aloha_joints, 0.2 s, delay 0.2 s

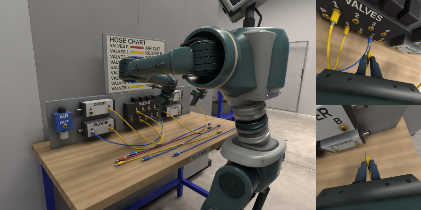R joints 99 67 -121 107 -120 47 -123, 515 -353 126, 50 -2 -87, -5 -100 0, 13. L joints 83 13 -101 94 -129 65 -81, 514 -48 132, 50 -19 -85, 5 -97 25, 13. Torso joints 479. Base. Camera -284 721 397, 72 -66 -21, -68 -73 1
[1.445, 0.230, -1.760, 1.647, -2.257, 1.134, -1.409, 0.12, 1.730, 1.170, -2.119, 1.863, -2.099, 0.825, -2.147, 0.12, 0.479, 0.000, 0.000, 0.000]

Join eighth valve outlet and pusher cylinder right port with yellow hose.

[1.387, 0.168, -1.780, 1.471, -2.262, 1.007, -1.511, 0.00, 1.667, 1.093, -2.119, 1.716, -2.043, 0.713, -2.241, 0.00, 0.479, 0.000, 0.000, 0.000]
